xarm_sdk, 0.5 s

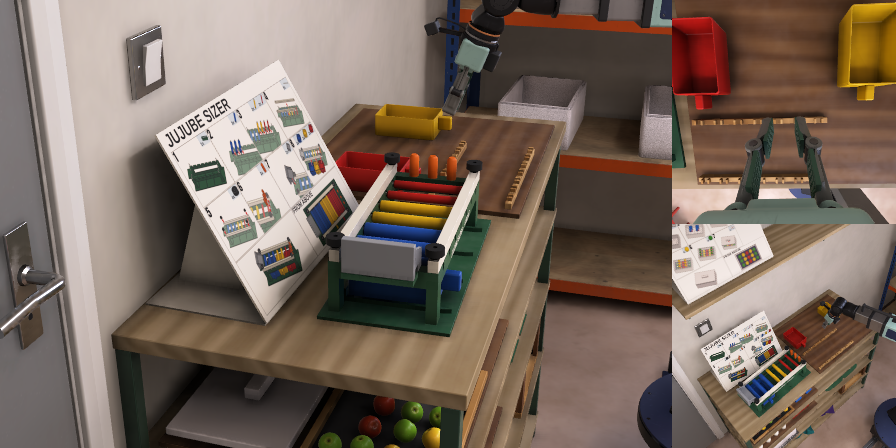R 357 -568 980, 9 -33 -94, -96 -26 -1, 28. Base. Camera 1990 220 1526, -77 -50 -41, -54 84 -1
arm.set_servo_cartesian([357.2, -568.2, 979.8, -179.6, -19.8, -74.8])
arm.set_gripper_position(244)
base.move(0.0, 0.0, 0.0)

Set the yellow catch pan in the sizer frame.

arm.set_servo_cartesian([236.5, -636.2, 954.5, -180.1, -20.1, -75.2])
base.move(0.2, 0.0, 0.0)
